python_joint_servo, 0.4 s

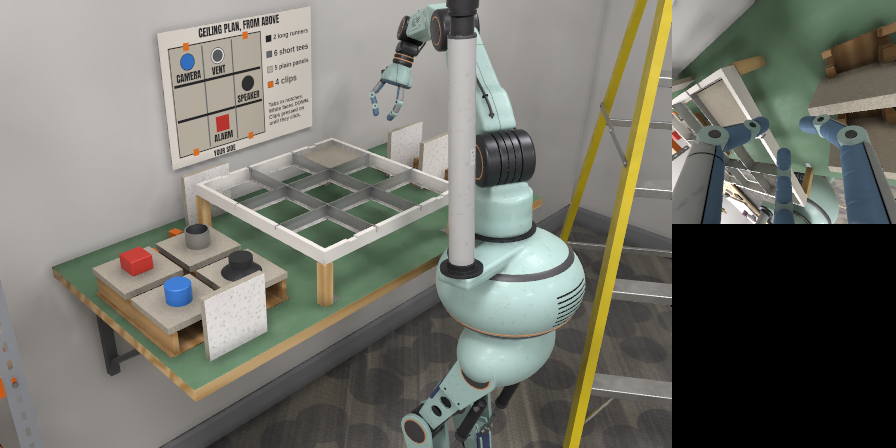R joints 32 44 61 24 85 105, 533 -233 207, -1 42 -91, -80 -55 -25, 40, tips 0 -28 147, 25 14 146, -25 14 146. Torso joints 303. Base. Camera -790 1264 891, 63 -62 -47, -70 -72 0
arm.servo_j([0.565, 0.766, 1.057, 0.414, 1.491, 1.837])
arm.gripper.move(0.040)
arm.move_thumb(0.000, -0.028, 0.147)
arm.move_index(0.025, 0.014, 0.146)
arm.move_middle(-0.025, 0.014, 0.146)
torso.move(0.303)
base.move(0.000, 0.000, 0.000)

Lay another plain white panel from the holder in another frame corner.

arm.servo_j([0.559, 0.711, 1.115, 0.172, 1.312, 2.333])
arm.move_middle(-0.025, 0.015, 0.146)
